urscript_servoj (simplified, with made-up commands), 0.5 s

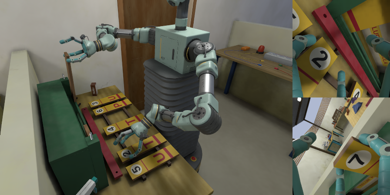R joints 93 46 -91 129 38 -101 -58, 617 -190 469, 100 -1 -8, -8 1 -100, 86, tips 0 -59 147, 42 21 149, -42 21 149. L joints 64 47 -111 122 19 -89 -48, 516 211 94, 82 -1 -57, 57 -1 82, 102, tips 0 59 147, 51 -30 147, -51 -29 146. Torso joints 333. Base. Camera 729 764 764, -44 -71 -55, -85 53 0
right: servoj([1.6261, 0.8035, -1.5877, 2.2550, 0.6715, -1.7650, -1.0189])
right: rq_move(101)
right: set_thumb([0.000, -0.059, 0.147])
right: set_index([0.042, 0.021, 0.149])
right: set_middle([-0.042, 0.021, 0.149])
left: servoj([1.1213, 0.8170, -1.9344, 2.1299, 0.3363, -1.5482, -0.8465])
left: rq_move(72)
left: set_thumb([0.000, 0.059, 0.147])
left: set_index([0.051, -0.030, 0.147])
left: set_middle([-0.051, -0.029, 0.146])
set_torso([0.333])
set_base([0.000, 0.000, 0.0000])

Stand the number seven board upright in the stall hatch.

right: servoj([1.5697, 0.7709, -1.6277, 2.0180, 0.3228, -1.5080, -1.0525])
right: rq_move(128)
right: set_thumb([0.000, -0.058, 0.147])
right: set_index([0.024, 0.017, 0.146])
right: set_middle([-0.024, 0.017, 0.146])
left: servoj([1.1208, 0.8174, -1.9343, 2.1313, 0.3361, -1.5502, -0.8458])
left: set_thumb([0.000, 0.060, 0.147])
left: set_index([0.052, -0.030, 0.147])
left: set_middle([-0.052, -0.029, 0.147])
set_base([0.000, 0.000, 0.0004])
